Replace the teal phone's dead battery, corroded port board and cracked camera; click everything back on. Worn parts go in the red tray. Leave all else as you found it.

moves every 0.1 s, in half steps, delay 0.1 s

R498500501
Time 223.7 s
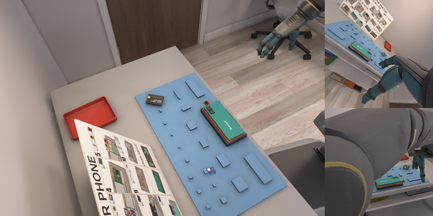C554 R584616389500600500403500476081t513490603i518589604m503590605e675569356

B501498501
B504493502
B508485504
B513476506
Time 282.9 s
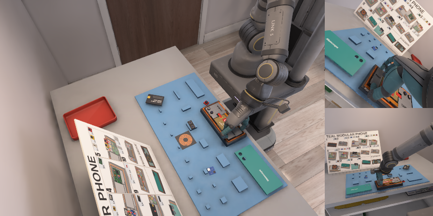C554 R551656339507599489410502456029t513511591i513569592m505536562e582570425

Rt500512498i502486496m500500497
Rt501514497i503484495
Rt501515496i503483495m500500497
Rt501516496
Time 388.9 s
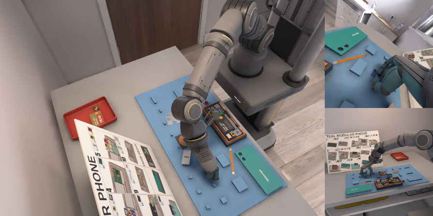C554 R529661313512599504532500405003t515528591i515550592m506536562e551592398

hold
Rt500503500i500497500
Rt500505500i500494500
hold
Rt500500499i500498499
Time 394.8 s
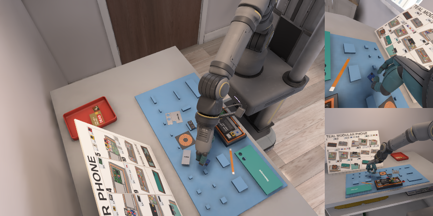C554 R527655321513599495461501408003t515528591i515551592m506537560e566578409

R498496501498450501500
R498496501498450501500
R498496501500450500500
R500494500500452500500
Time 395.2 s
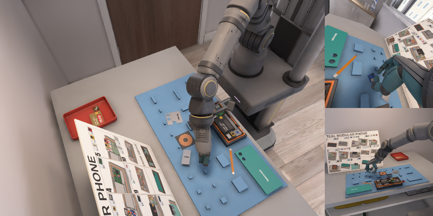C554 R527655321513599498488500401003t515528591i515551592m505537562e560580409

R500494500500452500500
R498494501500452500500e473524482
R498496501500450500500
R498496501500450500500
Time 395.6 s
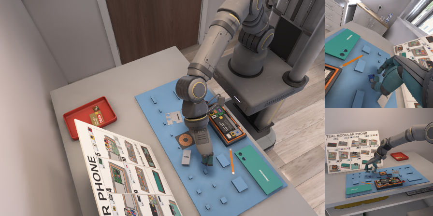C554 R527654321513599502516500401003t515528591i515551592m505537562e555584406

R500496500500450500500
R501496502500452500500
R501494502498452501500
R501494502498450501500
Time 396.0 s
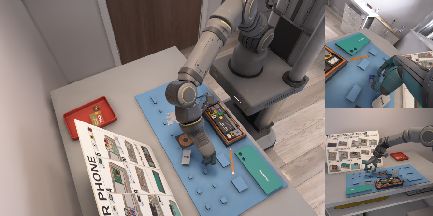C554 R527653321511599506543501410003t515528591i515551592m505537562e550589403

R500494500500450500500
R498496501500450500500
R500496500500452500500
R501498502500452500500
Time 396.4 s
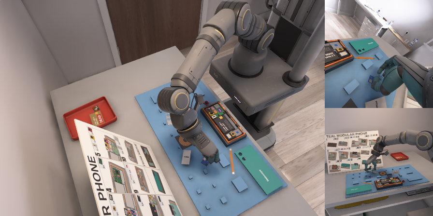C554 R527653321509599508567500425003t515528591i515551592m505537562e546597398

R501504502500458500500
R501510502500468500500
R499512503500480500500
hold
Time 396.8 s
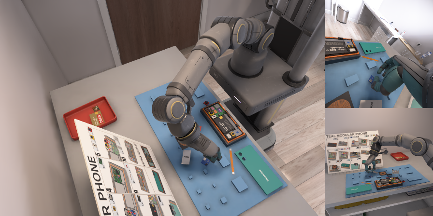C554 R527653321507599510582500442003t515528591i515551592m505537562e545604393

hold
hold
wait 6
R500510500499504498500
R501522502499506498500
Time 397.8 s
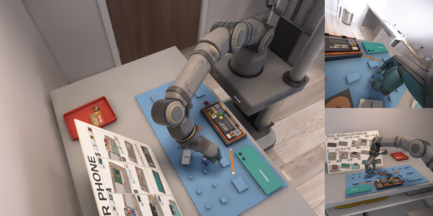C554 R527654321506599510583500445003t515528591i515551592m505537562e544604393

R501530502499508498500
R499530503500508500500
R499524503
R499518503
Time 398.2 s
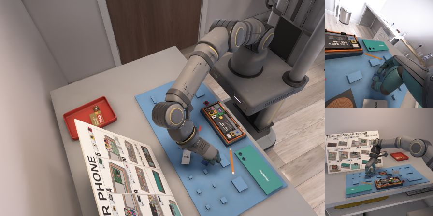C554 R527659321508599510581500441003t515528591i515551592m505537562e544604394

R499512503
R501508502
hold
hold
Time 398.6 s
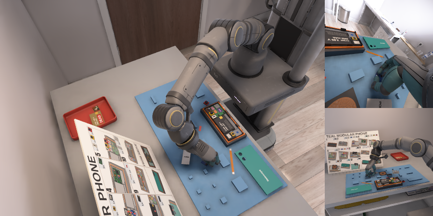C554 R527661321508599510580500441003t515528591i515551592m505537562e544604394

hold
Rt500503500i500496500
R498498501t500505500i500494500
hold
Rt500504500i501494499
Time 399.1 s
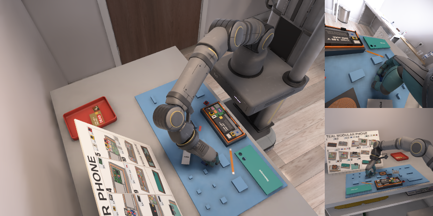C554 R527661321507599510580500441000t515531591i515548593m505537562e544604394

Rt500501498i501496497
Rt500504497i501494496m500500498
Rt501507495i502492494m501500497
Ri501493496
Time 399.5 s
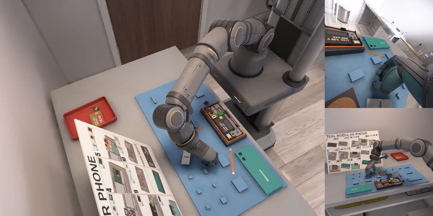C554 R527661321507599510580500441000t515530591i516546592m505537561e544604394

Rm500500497
Rt501508496
Rm500500497
hold
